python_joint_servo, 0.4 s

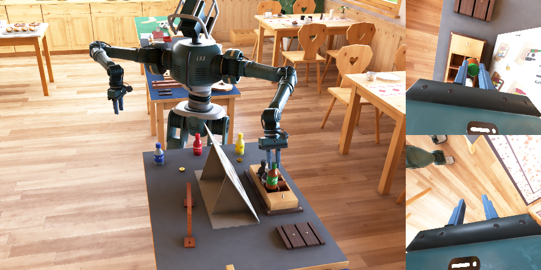R joints 117 74 -118 127 -85 84 -40, 348 -302 1061, 0 0 -100, 100 1 0, 38. L joints 106 66 -121 76 -95 59 43, 549 531 1024, 32 19 -93, 50 -87 0, 24. Torso joints 484. Base. Camera 1947 680 1904, -84 -28 -47, -32 95 1
right.servo_j([2.041, 1.297, -2.051, 2.220, -1.487, 1.472, -0.695])
right.gripper.move(0.038)
left.servo_j([1.844, 1.153, -2.110, 1.320, -1.656, 1.025, 0.743])
left.gripper.move(0.024)
torso.move(0.484)
base.move(0.000, 0.000, 0.000)

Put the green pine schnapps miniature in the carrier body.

right.servo_j([2.041, 1.299, -2.051, 2.220, -1.487, 1.472, -0.695])
left.servo_j([1.823, 1.149, -2.111, 1.315, -1.660, 1.003, 0.750])
left.gripper.move(0.001)
